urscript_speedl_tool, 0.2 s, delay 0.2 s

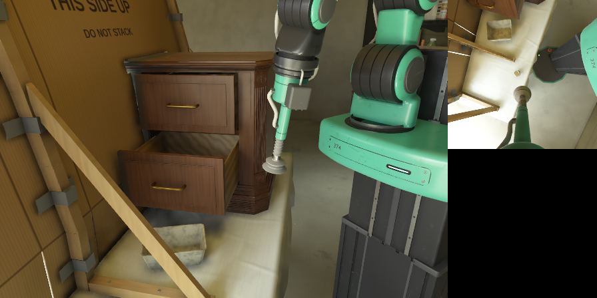R 86 246 532, -13 99 9, 98 11 17, 40. Camera 732, -1 36 93, 100 3 0

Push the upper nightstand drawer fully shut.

speedl(in_tool([0.079, -0.040, -0.012, 0.08, 0.00, 0.10]), a=5)
rq_move(0)
